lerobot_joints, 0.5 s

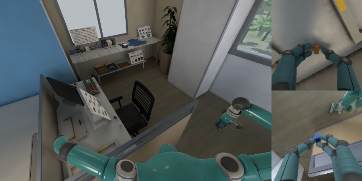R joints 96 116 -67 127 -64 97 116, 281 -399 1109, -1 -2 -100, -16 99 -1, 4, tips 0 -12 145, 12 14 146, -12 4 146. L joints 67 86 -123 49 -29 50 119, 306 735 779, 0 1 -100, -98 22 0, 26, tips 0 22 145, 12 -21 146, -12 -21 146. Torso joints 478. Base. Camera -102 179 1815, 75 -2 -66, -5 -100 -3
{"right_j1.pos": 95.8, "right_j2.pos": 116.4, "right_j3.pos": -66.8, "right_j4.pos": 126.7, "right_j5.pos": -63.5, "right_j6.pos": 96.9, "right_j7.pos": 115.5, "right_grip.pos": 3, "right_thumb_x.pos": 0.0, "right_thumb_y.pos": -11.8, "right_thumb_z.pos": 144.9, "right_index_x.pos": 11.5, "right_index_y.pos": 13.7, "right_index_z.pos": 146.1, "right_middle_x.pos": -11.5, "right_middle_y.pos": 4.4, "right_middle_z.pos": 146.0, "left_j1.pos": 67.5, "left_j2.pos": 86.3, "left_j3.pos": -122.9, "left_j4.pos": 48.8, "left_j5.pos": -28.6, "left_j6.pos": 49.8, "left_j7.pos": 119.0, "left_grip.pos": 20, "left_thumb_x.pos": 0.0, "left_thumb_y.pos": 21.6, "left_thumb_z.pos": 145.3, "left_index_x.pos": 11.5, "left_index_y.pos": -21.1, "left_index_z.pos": 146.4, "left_middle_x.pos": -11.5, "left_middle_y.pos": -21.0, "left_middle_z.pos": 146.3, "t1.pos": 477.6, "forward.pos": 0.0, "left.pos": 0.0, "turn_left.pos": 0.0}

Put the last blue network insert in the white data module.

{"right_j1.pos": 95.8, "right_j2.pos": 116.4, "right_j3.pos": -66.8, "right_j4.pos": 126.7, "right_j5.pos": -63.5, "right_j6.pos": 96.9, "right_j7.pos": 115.5, "right_grip.pos": 0, "right_thumb_x.pos": 0.0, "right_thumb_y.pos": -3.3, "right_thumb_z.pos": 141.5, "right_index_x.pos": 11.5, "right_index_y.pos": -0.2, "right_index_z.pos": 140.2, "right_middle_x.pos": -11.5, "right_middle_y.pos": 2.5, "right_middle_z.pos": 145.1, "left_j1.pos": 67.3, "left_j2.pos": 86.3, "left_j3.pos": -122.8, "left_j4.pos": 48.7, "left_j5.pos": -28.4, "left_j6.pos": 49.6, "left_j7.pos": 118.9, "left_grip.pos": 11, "left_thumb_x.pos": 0.0, "left_thumb_y.pos": 14.4, "left_thumb_z.pos": 145.4, "left_index_x.pos": 11.5, "left_index_y.pos": -14.6, "left_index_z.pos": 146.5, "left_middle_x.pos": -11.5, "left_middle_y.pos": -15.5, "left_middle_z.pos": 146.3, "t1.pos": 477.7, "forward.pos": 0.0, "left.pos": -0.1, "turn_left.pos": 0.0}
